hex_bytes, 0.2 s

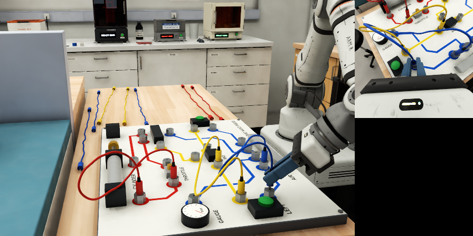R 185 331 638, -65 73 23, 34 0 94, 12. Base. Camera 402, 0 31 95, 100 0 0

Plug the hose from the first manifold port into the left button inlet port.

7D280182F800800800FFF800800800
